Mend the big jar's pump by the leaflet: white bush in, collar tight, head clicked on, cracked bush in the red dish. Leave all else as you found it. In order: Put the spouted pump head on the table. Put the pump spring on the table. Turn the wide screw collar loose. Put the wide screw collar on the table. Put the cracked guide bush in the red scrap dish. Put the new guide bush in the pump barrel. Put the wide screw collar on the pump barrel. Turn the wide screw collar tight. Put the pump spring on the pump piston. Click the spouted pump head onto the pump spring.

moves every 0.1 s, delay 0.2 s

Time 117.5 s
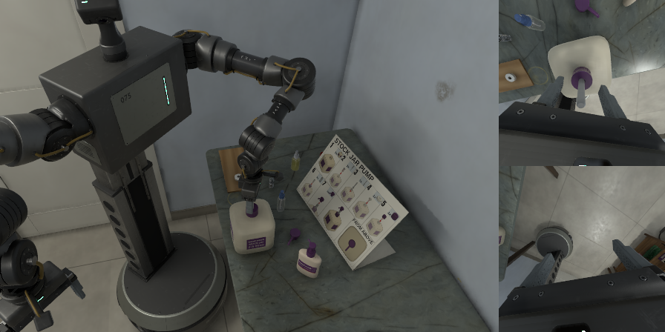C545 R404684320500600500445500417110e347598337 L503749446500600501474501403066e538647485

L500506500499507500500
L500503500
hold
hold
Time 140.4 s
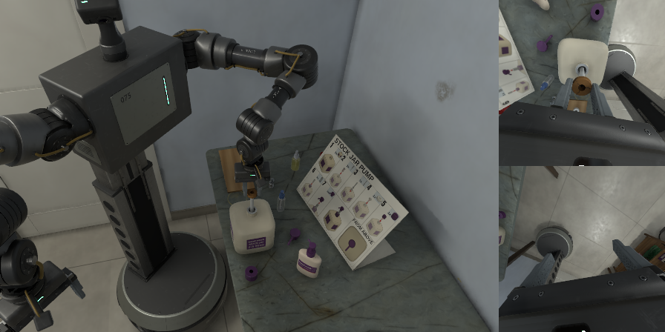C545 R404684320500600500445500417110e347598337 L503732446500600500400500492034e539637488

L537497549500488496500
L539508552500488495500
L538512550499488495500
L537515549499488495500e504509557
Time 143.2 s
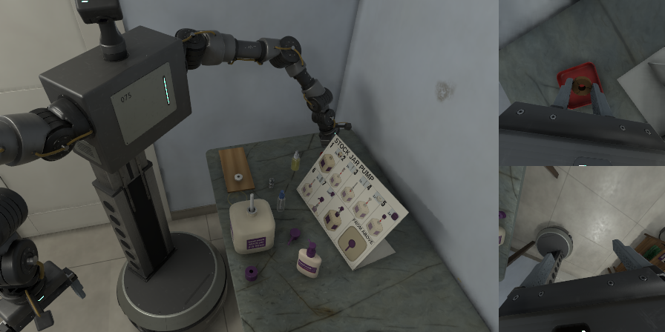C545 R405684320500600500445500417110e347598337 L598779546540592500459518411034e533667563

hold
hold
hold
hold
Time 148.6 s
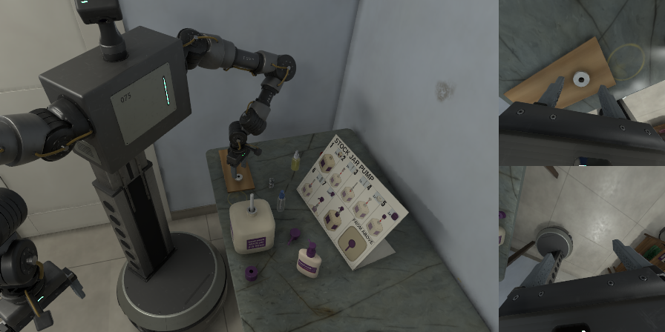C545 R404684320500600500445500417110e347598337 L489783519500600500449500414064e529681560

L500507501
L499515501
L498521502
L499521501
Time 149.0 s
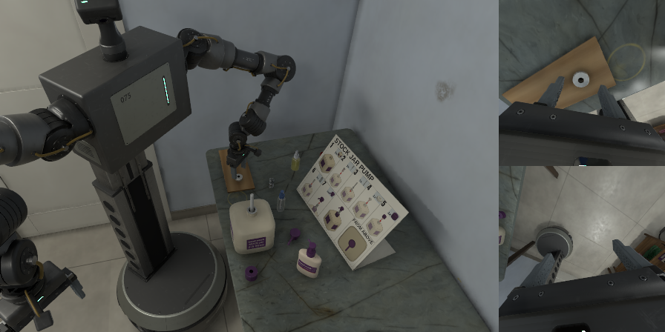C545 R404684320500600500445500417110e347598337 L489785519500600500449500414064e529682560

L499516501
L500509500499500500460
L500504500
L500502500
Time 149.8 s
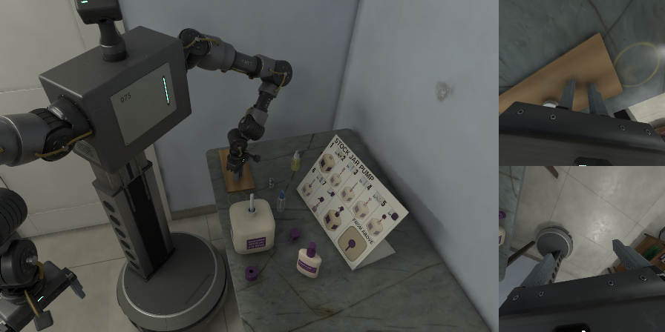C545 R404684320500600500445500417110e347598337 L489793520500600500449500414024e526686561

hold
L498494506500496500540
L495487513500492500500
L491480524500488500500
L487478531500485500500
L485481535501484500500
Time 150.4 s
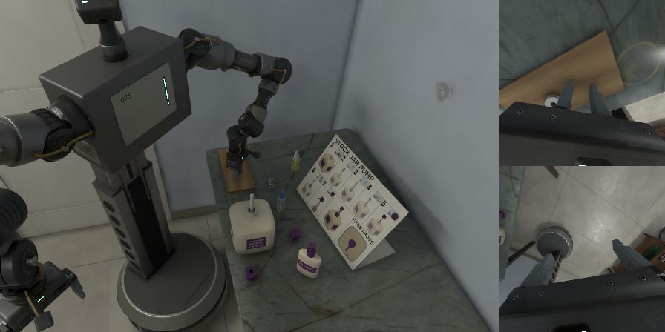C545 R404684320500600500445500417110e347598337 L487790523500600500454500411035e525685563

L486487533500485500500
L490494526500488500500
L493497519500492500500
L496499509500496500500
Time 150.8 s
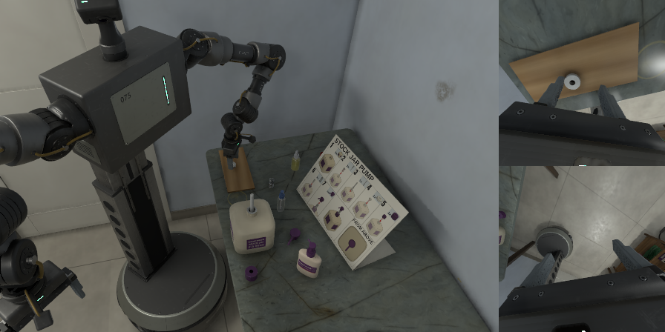C545 R404684320500600500445500417110e347598337 L482783535500600500473500404064e520678577

L498500504
L499500501
L500500501
hold
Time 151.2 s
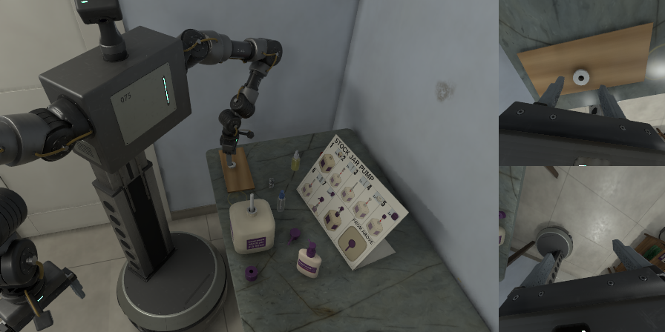C545 R404684320500600500445500417110e347598337 L481783539500600500478500402064e517676582

hold
hold
L500508500e503504495
L500516500
L501522499
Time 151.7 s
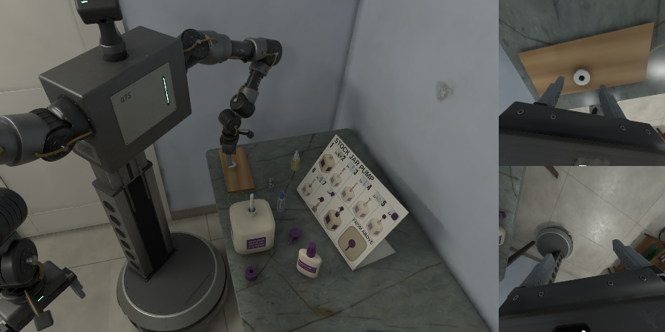C545 R404684320500600500445500417110e347598337 L481783539500600500478500402064e517676583

L501522499
L500517500
L500510500500499500460
L500504500
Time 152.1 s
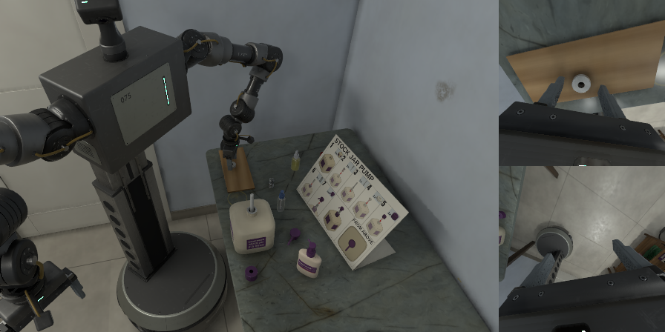C545 R404684320500600500445500417110e347598337 L481791539500600500478500402064e517680579

hold
L500501500
hold
hold
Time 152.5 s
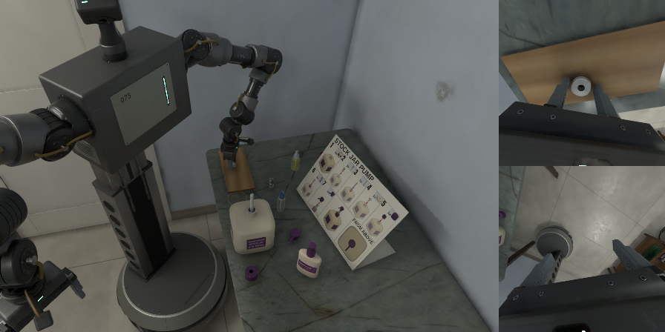C545 R404684320500600500445500417110e347598337 L481793539500600500479500402039e517682578

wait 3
L500495500
L500487500500501500500
L504476495500505500500
L509468489500510501500
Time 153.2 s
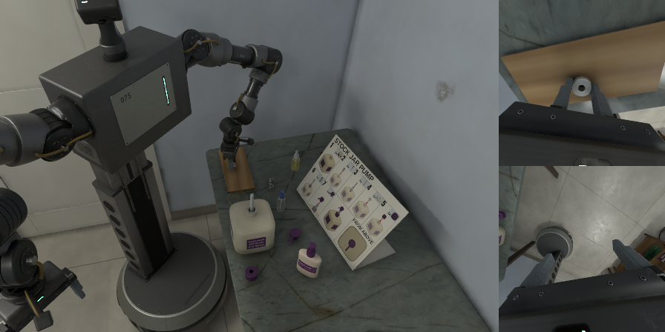C545 R404684320500600500445500417110e347598337 L481792539500600500479500402035e517682579

L516462477500514501500
L522460468500516501500e527483475
L527461461500518500500e533486460
L529464459501519500500e536486451
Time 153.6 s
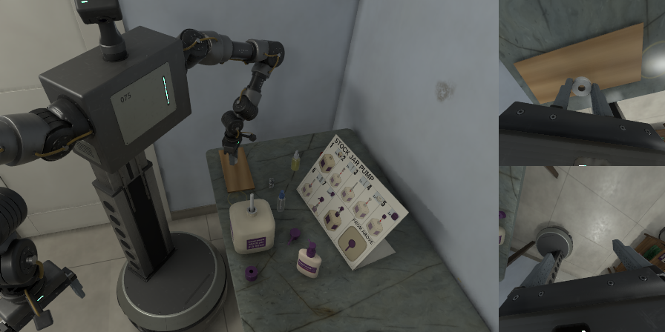C545 R404684320500600500445500417110e347598337 L484781535500600500469500405035e520675579

L528466457501518499500e535486446
L527467456501518499500e533481442
L525467454501518500500
L523467453501518500500
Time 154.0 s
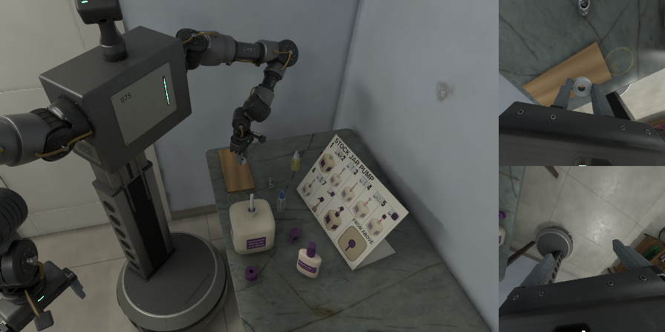C545 R405684320500600500445500417110e347598337 L494767519499600499447499415035e532670564

L521467452501518500500
L519467451500518500500
L515467450500518500500
L512466450500518500500e508463447
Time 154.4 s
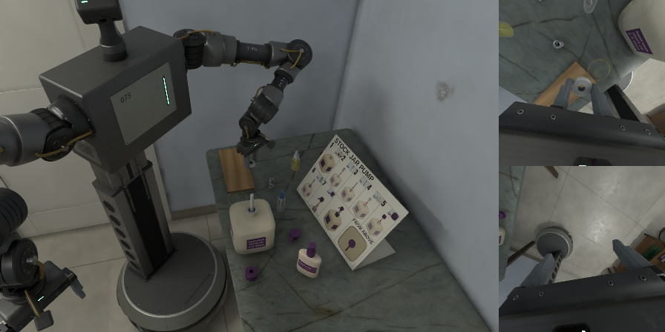C545 R404684320500600500445500417110e347598337 L503754502500600500428499430035e542660543

L508465449500518500500e505458445
L505465450500518500500e500459447
L501465449500518500500e497466453
L498465450500518500500e493468454
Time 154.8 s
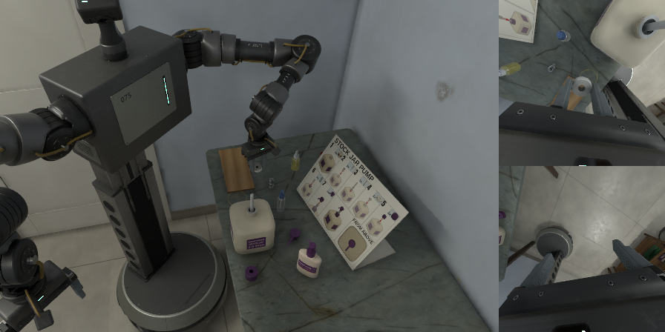C545 R404684320500600500445500417110e347598337 L508741483500600500414500449035e545647523

L494465451500518500500e489462453
L491466452500518500500e485458453
L490469457499516500500e484464461
L490474464500513500500
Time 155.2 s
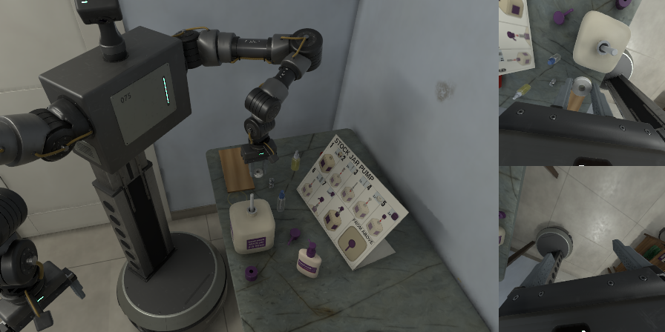C545 R404684320500600500445500417110e347598337 L508728463500600500404500472035e543633505

L492482475500509500500
L495488484500506500500
L498494493
L499497497499501500500
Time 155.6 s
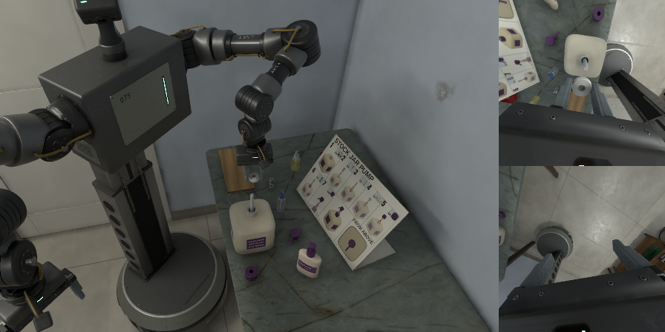C545 R404684320500600500445500417110e347598337 L504717449500600501401500490035e538622492

hold
hold
hold
L500510498
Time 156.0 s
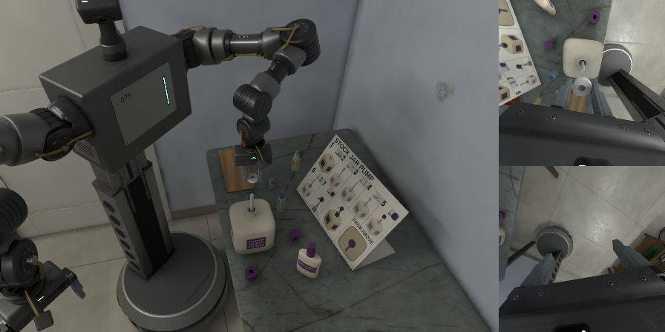C545 R404684320500600500445500417110e347598337 L503716447500600500400500492035e537621490

L499522497
L499533498
L500535499500501500500
L500530500
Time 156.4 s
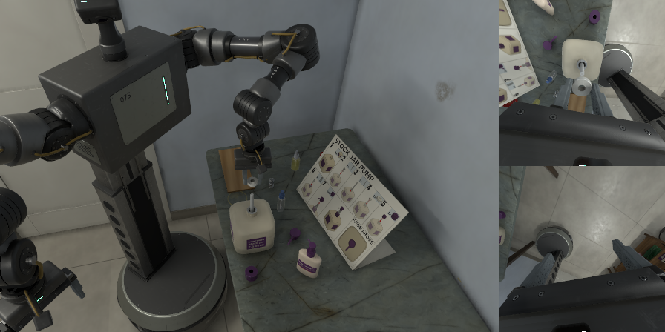C545 R404684320500600500445500417110e347598337 L503721446500600500400500492035e537624489

L500522501500500500500
L500514501
L500512501
L500511500
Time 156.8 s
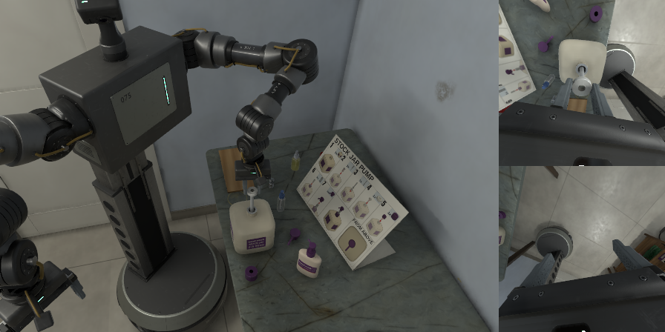C545 R404684320500600500445500417110e347598337 L503732446500600500400500493035e538633487

L500513500e500507498
L500517500
L500521500
L500526500
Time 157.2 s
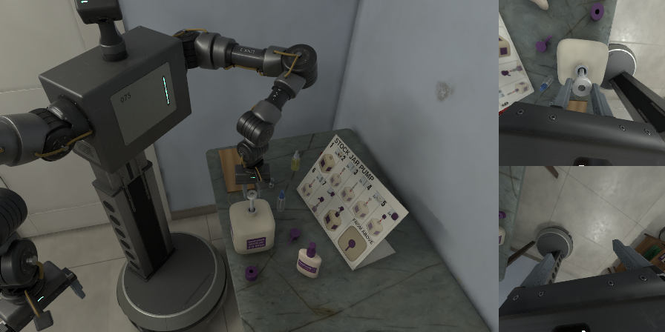C545 R404684320500600500445500417110e347598337 L503736446500600500400500492035e538637486

L500529501
L500529501
L500527500
L500521500
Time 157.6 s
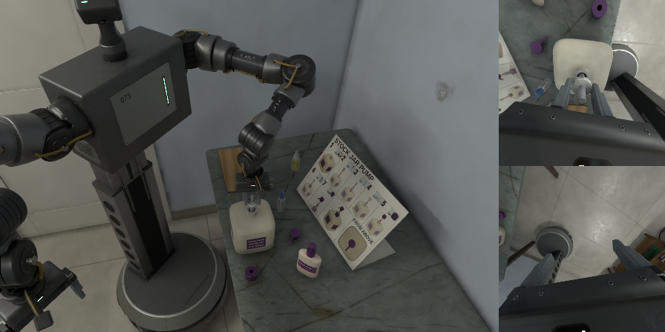C545 R404684320500600500445500417110e347598337 L503746446500600501400500493035e538645485

L499515500
L500509500
L499506500500500500521
hold
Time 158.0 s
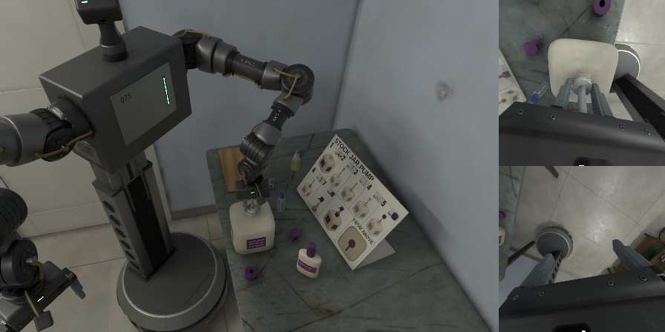C545 R404684320500600500445500417110e347598337 L503754446500600500400500492035e537652485

hold
L501501500
hold
hold
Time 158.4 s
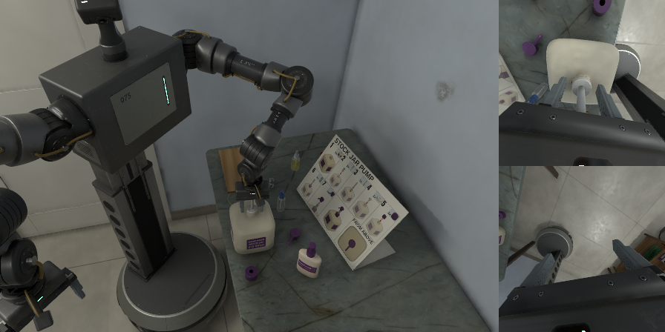C545 R404684320500600500445500417110e347598337 L503755446500600500400500493056e537653484

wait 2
L500491500e501489499
L500482500
L500469500
L499461501
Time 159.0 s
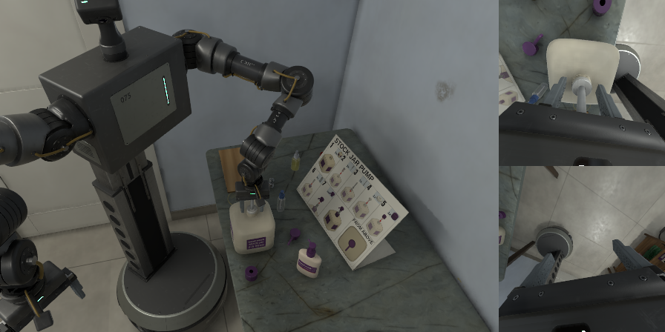C545 R404684320500600500445500417110e347598337 L503755446500600500400500492056e537652484

L500453500
L500452498500499500510
L500463483500494500500e494469491
L499480467500488500500
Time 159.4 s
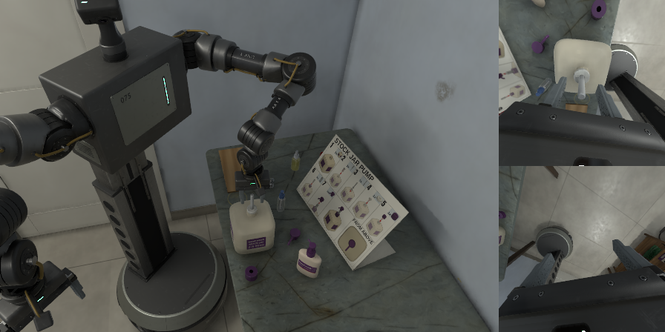C545 R404684320500600500445500417110e347598337 L503741446500600500400500492056e538641485

L499503455501484500500
L499522454501482500500
L500536458500482500500
L500542462499482500500
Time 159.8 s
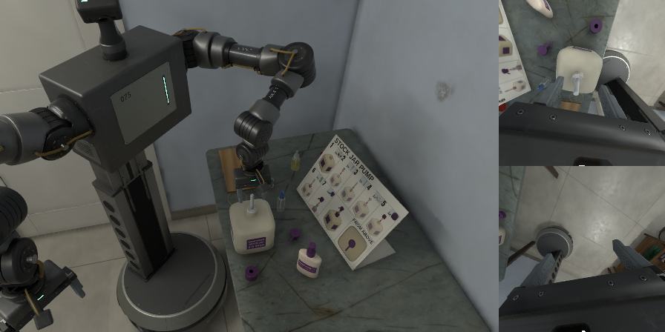C545 R404684321500600500445500417110e347598337 L503731435500600500402500479066e534634479

L500546468499483500500
L500548471499483500500e480538477
L500550474499483499500e478539478
L500551475499483499500
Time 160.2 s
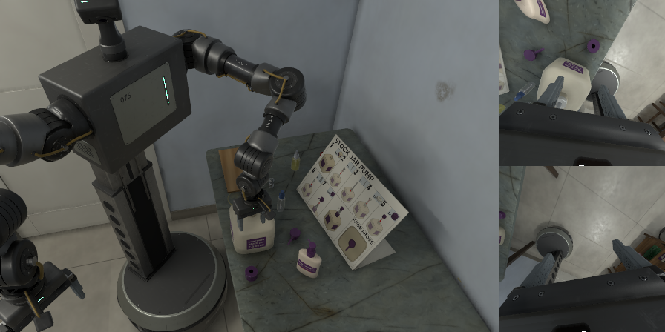C545 R404684320500600500445500417110e347598337 L503746420499600501410500457066e527648467

L499553478500483499500e473550485
L500553481500483500500e471555490
L500548487499485500500e473549493
L501540491499487499500e475538494
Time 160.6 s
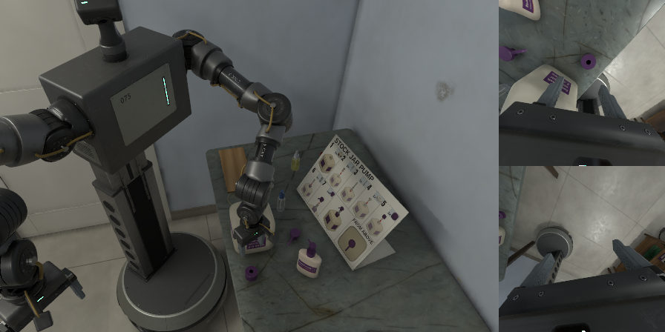C545 R404684320500600500445500417110e347598337 L503765410500600501422500438066e518664460

L500529493499491499500e480526495
L500520495499494499500e486518497
L500511498e493512499
L500505499500498499500e495507500
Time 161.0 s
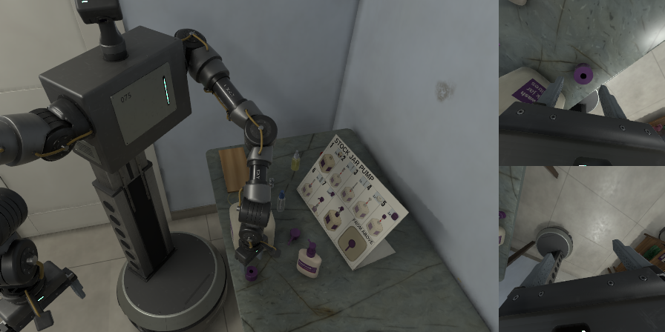C545 R404684320500600500445500417110e347598337 L503781406499600501434500425066e508679457

hold
hold
hold
L500507500
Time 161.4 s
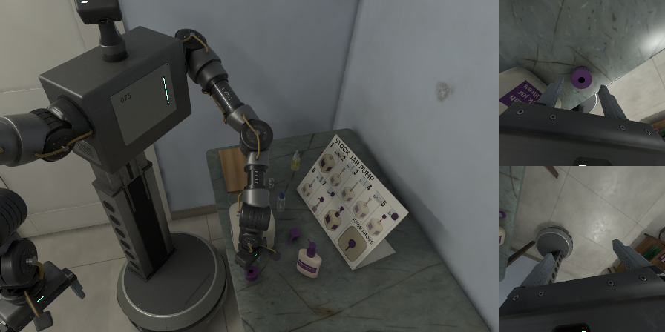C545 R404684320500600500445500417110e347598337 L503784405500600500437500423066e505682456

L501515500
L500521501
L501520501
L500514500499500500500
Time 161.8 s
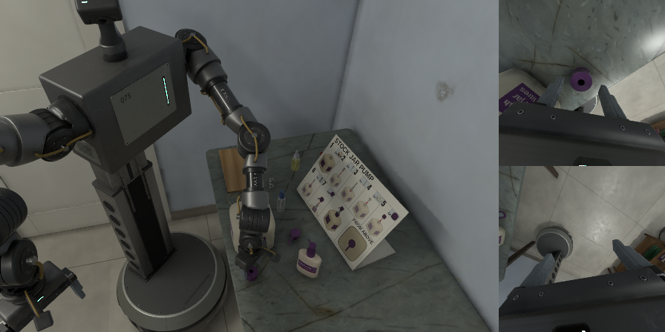C545 R404684320500600500445500417110e347598337 L503787405500600500437500423066e504684456

L500508501499500500466
L501504500
L500503500
hold
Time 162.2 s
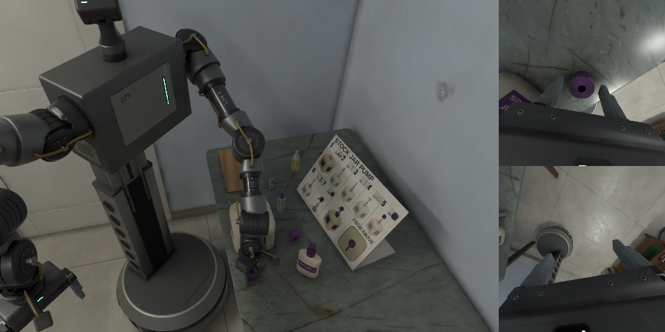C545 R404684320500600500445500417110e347598337 L503792405500600500437500423066e500688455

hold
hold
hold
hold
L500494501
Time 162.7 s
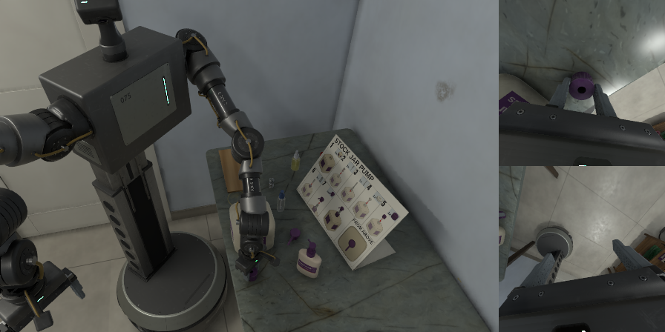C545 R404684320500600500445500417110e347598337 L503793405500600500437500423043e499688455

L500487501
L501475501500502500500
L501465501500505501500
L500453504501507501500
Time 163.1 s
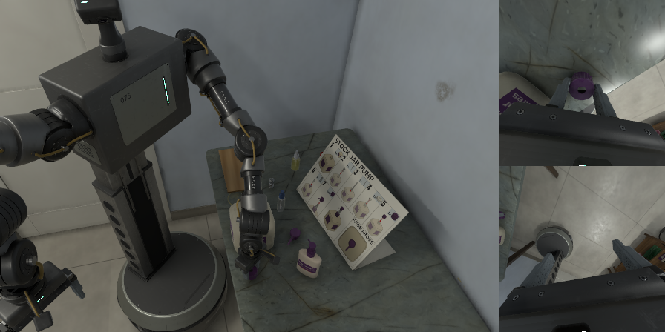C545 R404684320500600500445500417110e347598337 L503790405500600499436500423043e501687456

L500446506501508500500e530465509
L500443510500509500500e531462510
L500443513500509500500e529462512
L500444517501509501500e527464515
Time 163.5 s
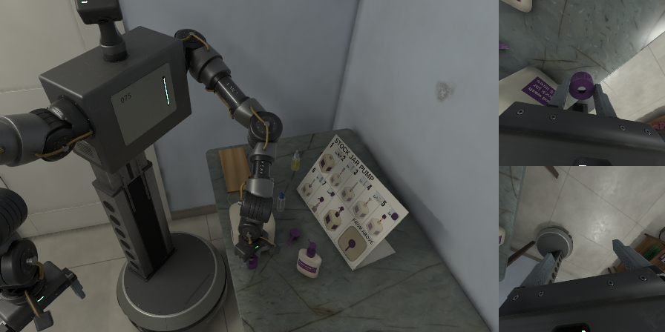C545 R404684320500600500445500417110e347598337 L503772407501600499430500429043e512677459

L501445520501509501500e525457514
L501447524501509501500e523448513
L500449528501509500500e521446516
Re499500500 L500452533501509500500e520447521
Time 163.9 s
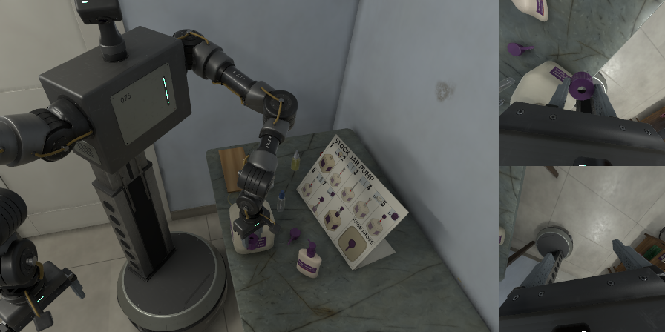C545 R404684320500600500445500417110e347598337 L503751413500600499421499438043e523662465

L500455538501508501500e519451526
L501461544501508501500e518456531
L500468548501508501500e516459533
L500480547501508500500e513470530
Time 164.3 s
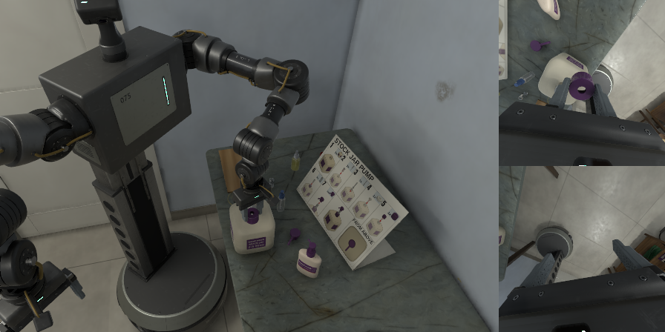C545 R404684320500600500445500417110e347598337 L503732426500600499415500447043e531642473

L500490541501507501500e510482526
L500500530501505501500e509496521
L501502519
L500503510500501500500
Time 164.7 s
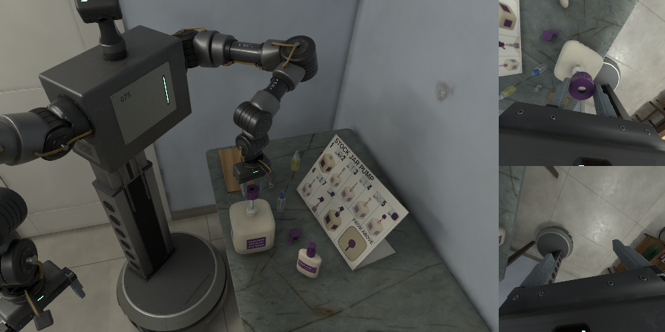C545 R404684320500600500445500417110e347598337 L503725443500600499410500456043e536630484

L500502505500501500500
hold
hold
hold
